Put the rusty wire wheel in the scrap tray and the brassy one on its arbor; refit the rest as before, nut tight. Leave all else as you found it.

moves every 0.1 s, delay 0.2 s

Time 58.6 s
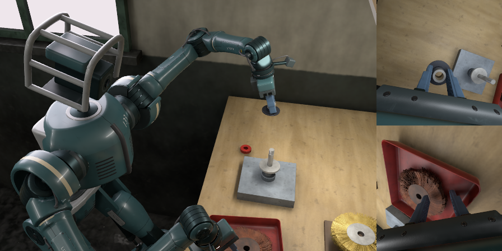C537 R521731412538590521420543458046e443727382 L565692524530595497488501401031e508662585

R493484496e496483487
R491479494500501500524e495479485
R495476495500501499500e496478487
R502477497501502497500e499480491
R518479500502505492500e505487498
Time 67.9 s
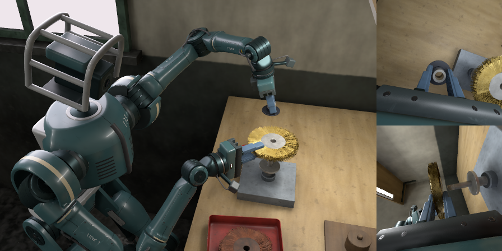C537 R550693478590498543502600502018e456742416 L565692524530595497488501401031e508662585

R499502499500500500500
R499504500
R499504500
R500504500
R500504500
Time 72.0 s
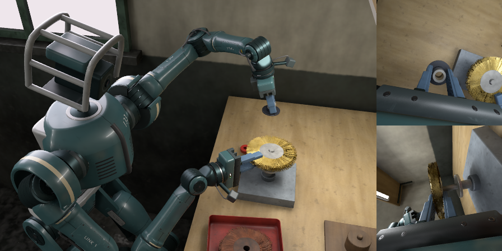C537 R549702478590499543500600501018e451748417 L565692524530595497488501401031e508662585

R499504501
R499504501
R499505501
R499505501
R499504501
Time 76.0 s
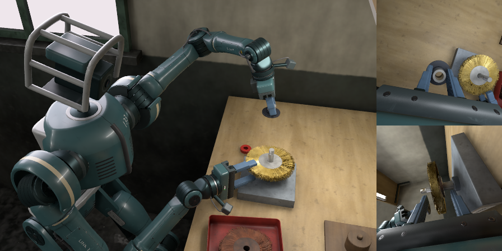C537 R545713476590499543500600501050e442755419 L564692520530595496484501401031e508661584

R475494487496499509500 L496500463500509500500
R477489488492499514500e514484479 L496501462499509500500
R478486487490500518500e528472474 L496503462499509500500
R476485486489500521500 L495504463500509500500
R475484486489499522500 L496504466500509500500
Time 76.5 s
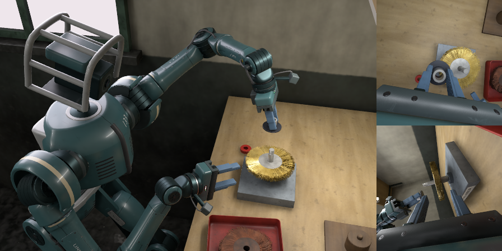C537 R530709468588518543484598493050e439755412 L562692500529595491469501405031e513657573

R475484487489499521500 L496504470499508500500
R480487489491499517500 L497503477499506500500
R487491493494499511500e516473491 L498502485500504499500
R493496496497500507500e508482491 L499501492
R497499498e504492497
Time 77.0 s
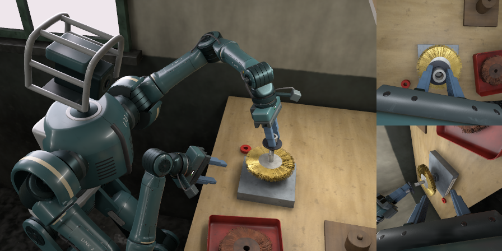C537 R517702462575555538451584476050e456735404 L560695484527595487455500411031e517655561

L500500500
L500499500
hold
hold
L500500500499501499500
L500502500
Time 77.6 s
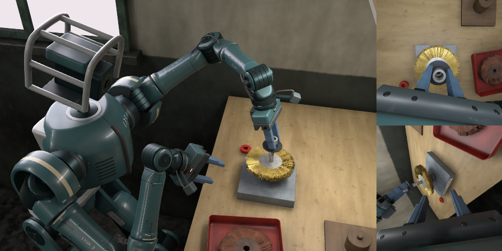C537 R516701461572559537447581475050e458731402 L559695483527595487454501411031e518655560

L500504500e499498502
L500505500
L500504500
L500505501
L500505500
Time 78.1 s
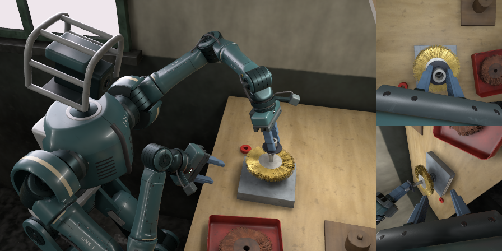C537 R516701462572558537447581475050e458731402 L559697483528595485454500411031e517655561

L500505500
L499505500
L499505500
L500505500
L500505500
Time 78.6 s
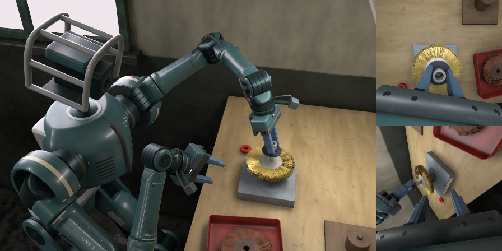C537 R516701462572558537447581475050e458731402 L559700483528595485454500411031e518656561

L500505500
L500505500
L500505500
L500505500
L500504500
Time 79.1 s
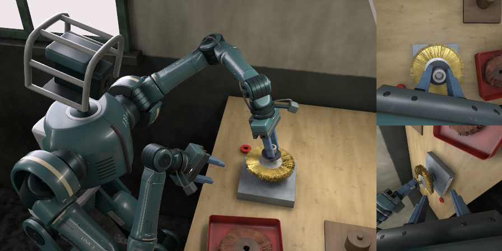C537 R516701462572558537447581475050e458731402 L560703483528595486454500411031e518657562

L500504500
L500505500
L499505500
L499505500
L500505500
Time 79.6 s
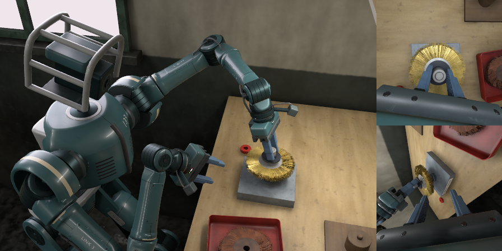C537 R516701462572558537447581475050e458731402 L560706483528595486454500411031e519658562

L500505500
L500504500
L500505500
L500504500
hold
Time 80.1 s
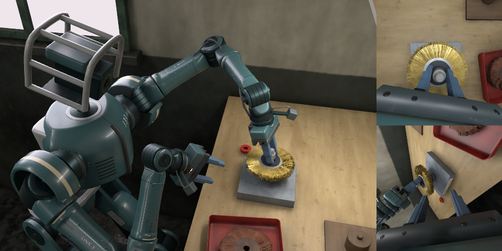C537 R516701462572558537447581475050e458731402 L560709483528595485454500411031e519659562

hold
L500500500
hold
hold
hold
L500500500500500500524
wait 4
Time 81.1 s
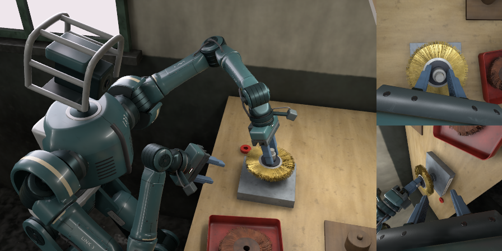C537 R516701462572558537447581475050e458731402 L560709483528595485454500411040e519659562

hold
L499498500
L497494502
L495487503
L492476504
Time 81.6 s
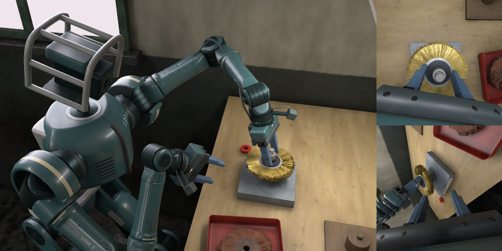C537 R516701462572558537447581475050e458731402 L559709483528595485454500411055e519659562

L491472507500499501500
L491478513500497502500
L491487523500493504500
L490494536500489507500
L488501546501486510500
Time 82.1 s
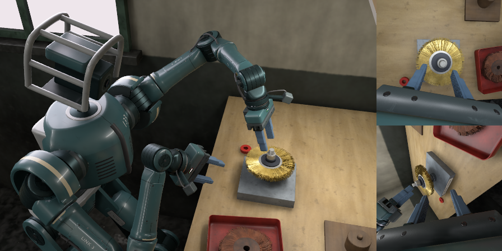C537 R516701461572558537447581475050e458731402 L555697488527595486457499410055e517656565

R500500500499500500500 L487510550501484511500e487512532
R500500500 L487519549502483510500e486515532
L488529546503483510500
L490537538503484510500
L492542527504484510500
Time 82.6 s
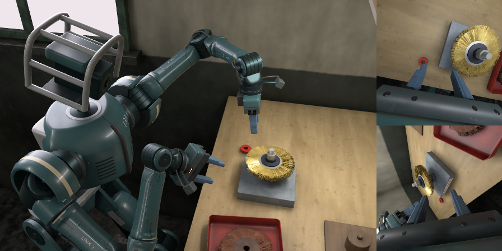C537 R516701462572559537447581474050e458730402 L549702513512599494485496401055e510662582

L494539516504486508500
L497528507503491505500
L499516503501495503500
L500507501
L500502500500499500500
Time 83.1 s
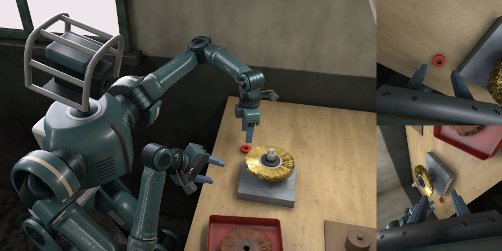C537 R516701462572559537447581474050e458730402 L545721524499600501510501400055e509672589

hold
hold
L500502500
L501506500
L501513499
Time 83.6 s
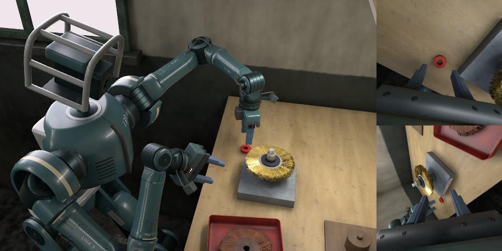C537 R516701462572559537447581474050e458730402 L545722524498600501511501401055e509672589

L501518499e501501499
L501521500
L501521500
L500519500
L500514500
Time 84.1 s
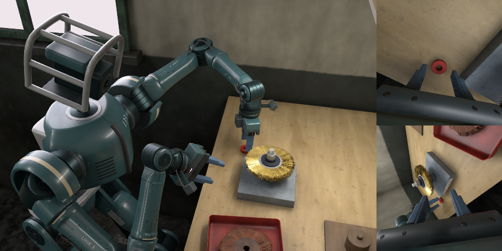C537 R516701462572559537447581474050e458730402 L546731524498600501511501401055e509673589

L500508500
hold
hold
L500500500500500500460
L500500500500500500460
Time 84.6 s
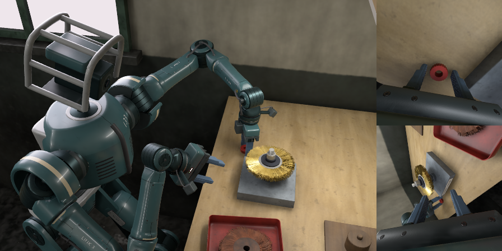C537 R516701462572559537447581474050e458730402 L546736524498600501511501401055e510675589

L500500500500500500460
L500500500500500500460
L500500500500500500464
hold
hold
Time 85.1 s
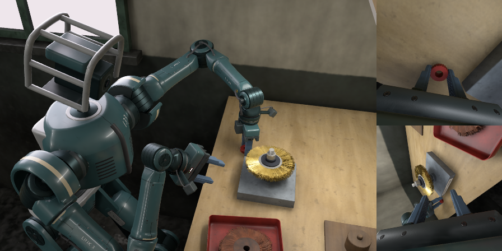C537 R516701462572559537447581474050e458730402 L546736524498600501511501401035e510675589

hold
L500491500500495500500
L500480499500487500500
L501465497501477500500
L501452495501469500500
L503446490500465500500e501475488
L505446485500463500500e503469480
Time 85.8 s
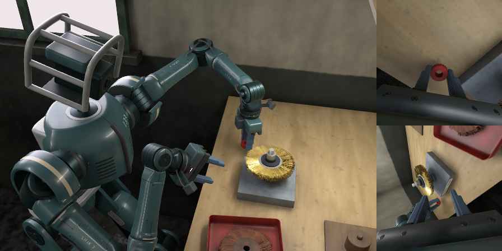C537 R516701462572559537447581474050e458730402 L546728524498600501531502405035e509673589

L508451475501462500500
L510458466501462500500
L514471456501463500500
L516483450500463500500
L517495448500463500500
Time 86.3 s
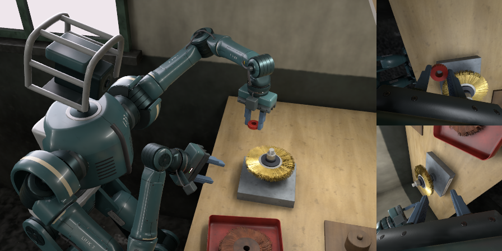C537 R516701462572559537447581474050e458730402 L549700512498600501585502448035e512657576

L516503451500466499500
L512506463500474499500
L507505477500484500500
L504502490500492500500
hold
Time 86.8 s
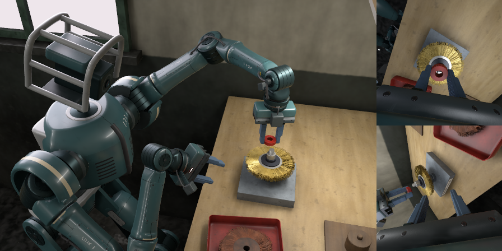C537 R516701461572559537447581474050e458730402 L557697486498600501600501509035e517650549

hold
hold
L500500500
L500500500500499500500
L500501500500494500500
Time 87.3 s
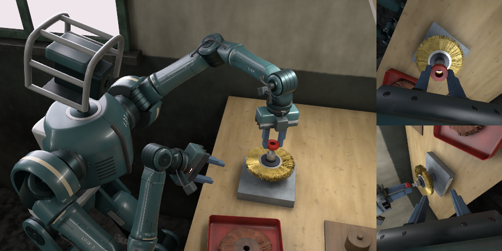C537 R516701462572559537447581474050e458730402 L558697484498600501599501516035e518650546

L501502500500489500500e498496499
L501503500500490500500
L500504500500495500500
L500506501500498500500
L500507501
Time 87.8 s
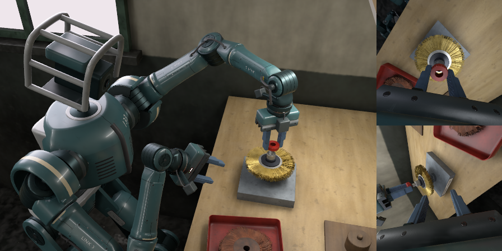C537 R516701462572559537447581474050e458730402 L558698484498600501596501529035e517649546

L500506500
L500505500
hold
hold
L501503500500525500500
L502502500499550500500
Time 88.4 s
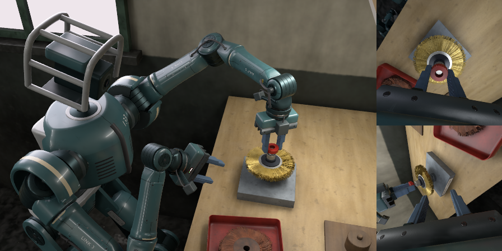C537 R516701462572559537447581474050e458730402 L558701484499600501596501529035e518650546

L502502500499558500500
L502502500499559500500
L502502500499559500500
L502502500498559501500e504507501
L502502499498559501500
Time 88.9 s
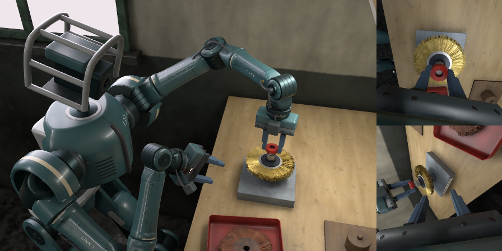C537 R516701462572559537447581474050e458730402 L558701484499600501587502451035e520654547

L502502499499559500500
L502502499499560500500
L502502499498559500500
L502502499498559500500
L502502499498559500500e502505501
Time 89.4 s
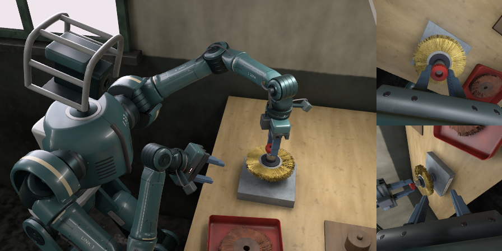C537 R516701462572559537447581474050e458730402 L558701483498600502493501400035e522658547

L501502499498559500500
L501502499498559500500
L501502499498560501500
L501502499498560501500
L501502499498559501500
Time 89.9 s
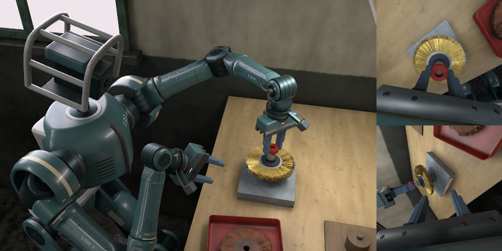C537 R516701462572559537447581474050e458730402 L558701483499600502407500462035e524661547

L501502500498559501500e502504501
L501502500499559501500
L501502500499559501500
L501502500499559501500
L501502500499560501500
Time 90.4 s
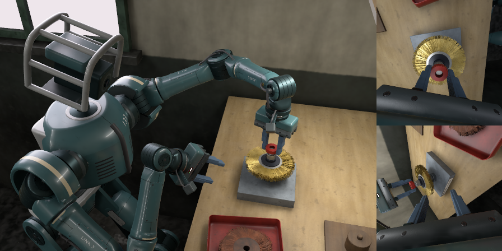C537 R516701462572559537447581474050e458730402 L558701483499600501426499567035e525664548

L501501501499560501500
L501501501499559500500e501503501
L501501501499559500500
L502501501499555501500
L501501501499533501500
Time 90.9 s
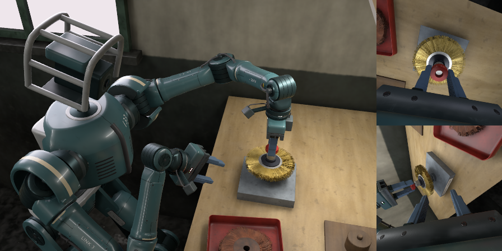C537 R516701461572559537447581474050e458730402 L558701483499600501528499596035e526667548

L501501500499511500500
hold
hold
L501501500499500500510
L501501500499500500508
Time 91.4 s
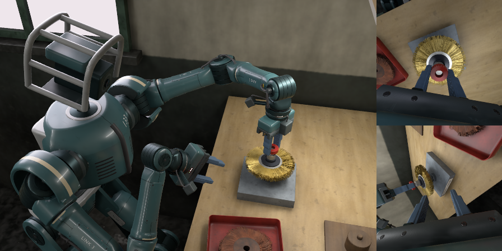C537 R516701461572559537447581474050e458730402 L558702483499600502573500568035e526669547

hold
L500500500
L500500500500487500500
L500500500500463500500
L500500499500448500500e498494501
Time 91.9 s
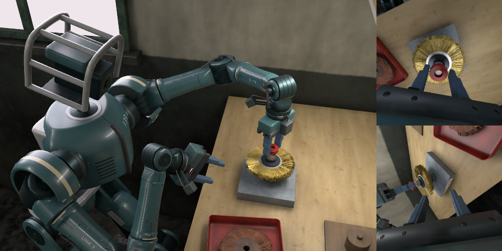C537 R516701462572559537447581474050e458730402 L558702484499600501573500568043e526669548

L500500499501444499500
L501500499501443499500
L501500499500442499500
L500500500500442499500
L500500500501443499500e497493500
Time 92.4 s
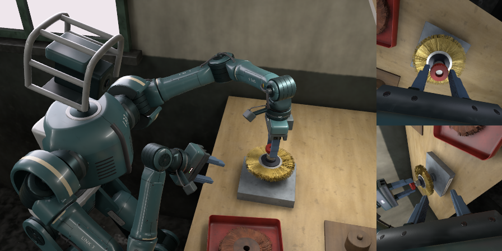C537 R516701462572559537447581474050e458730402 L558702483500600501491499600043e526667548

L500500500501443500500
L500500500500443500500
L500500500500443499500
L500500500501443499500
L499500500501443499500e497492499
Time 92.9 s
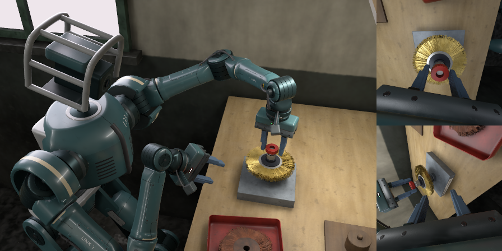C537 R516701461572559537447581474050e458730402 L558702483500600502407499537043e525664547

L500500500501443499500
L500499500500443499500
L500500500500443499500
L500500500501443499500e496492499
L499500500501443500500
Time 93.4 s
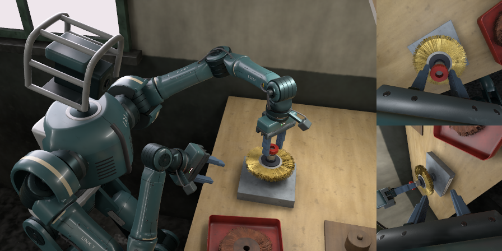C537 R516701462572559537447581474050e458730402 L558702483499600503424501435043e523661547

L500500500500443500500
L500500500501443499500
L500500500501443499500
L500500499501443499500e496492499
L500500500501443499500
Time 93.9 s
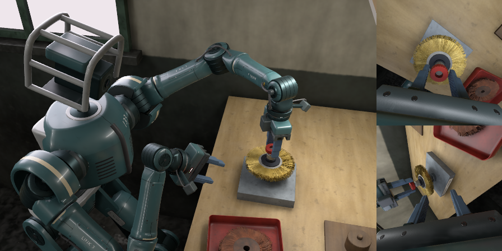C537 R516701462572559537447581474050e458730402 L558702483498600503523503403043e522657547

L499500500501443499500
L499500500500443500500
L500500500500443500500e495491499
L501500500500456499500
L500500500501479500500
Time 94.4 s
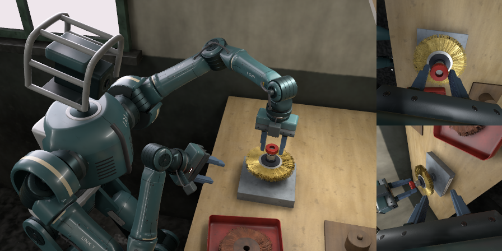C537 R516701462572559537447581474050e458730402 L558702483498600502597503476043e520654546

hold
L500501500500500500500
hold
hold
L500499500500500500460
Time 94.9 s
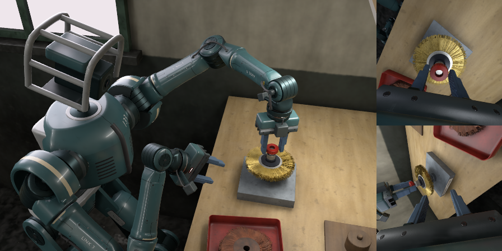C537 R516701462572559537447581474050e458730402 L558702483498600501599502517043e519651546

L500500500500500500460
L500500500500500500460
hold
L500500500500513500500
L500500500499536500500
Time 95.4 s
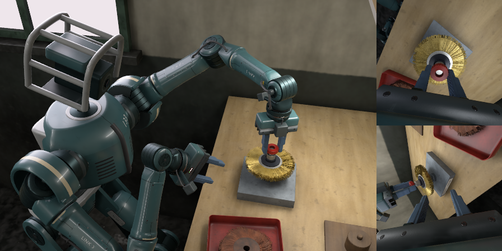C537 R516701462572559537447581474050e458730402 L558702483498600501599502517036e519651546

L500500500499552501500
L500500500498557501500
L501500500498557501500
L501500500499557501500e503506500
L501500500499557500500
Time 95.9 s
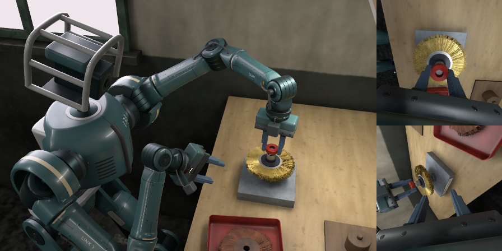C537 R516701462572559537447581474050e458730402 L558702483498600501586502450035e521655547

L501500500498557500500
L501500500498557501500
L501500499498557501500
L501500499498557500500e502505500
L501500499497557500500
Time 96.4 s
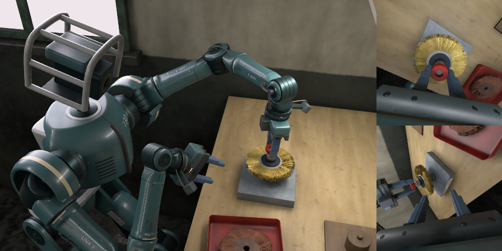C537 R516701462572559537447581474050e458730402 L558702483497600502495502400035e523659547

L501500499497558501500
L501500499498558501500
L501500499498557501500
L501500499498557502500e502504500
L501500499498558502500
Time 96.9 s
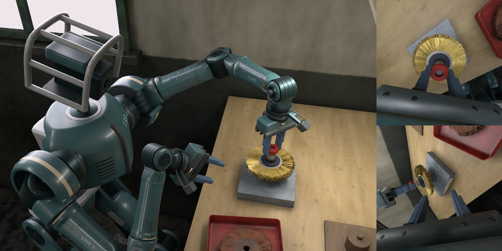C537 R516701462572559537447581474050e458730402 L558702483498600503409500459035e524662547

L501500499498557502500
L501500499499557502500
L501500499499557502500
L501500499499557502500e501503498
L501500500499557501500
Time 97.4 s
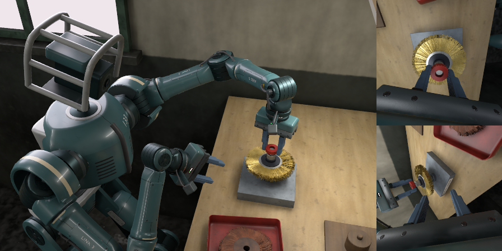C537 R516701462572559537447581474050e458730402 L558702483499600502422498563035e525665547

L501500500499558501500
L501500499499558501500
L501500499498557501500
L501500500498557501500e500502502
L501500500498544501500
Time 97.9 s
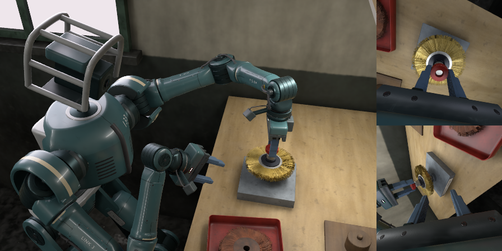C537 R516701461572559537447581474050e458730402 L558702483498600502520498598035e526668547

L501500500499521500500
L501500500499505500500
hold
hold
L501500500499500500510
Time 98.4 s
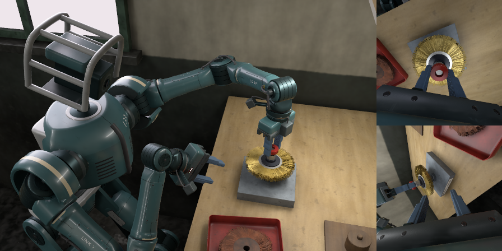C537 R516701462572559537447581474050e458730402 L558702483498600502574500567035e526669547

L501500500499500500508
hold
hold
L499500500500486500500
L500500500500463500500
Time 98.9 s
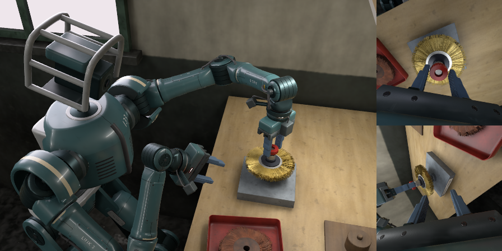C537 R516701462572559537447581474050e458730402 L558702483499600502574500567043e526669547

L500500500501448499500
L500500500501443499500
L500500500501443499500e498493500
L500499500501443499500
L500499499500442499500
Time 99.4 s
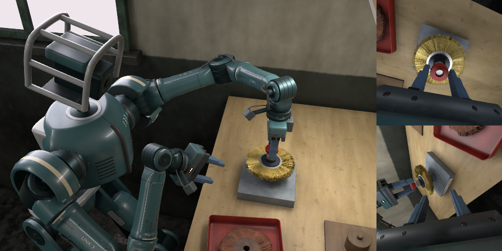C537 R516701462572559537447581474050e458730402 L558702483499600502502498600043e526668547

L500500500501442499500
L500500501501443499500
L500500500501443499500e497493500
L500501500501443499500
L500500500501443499500
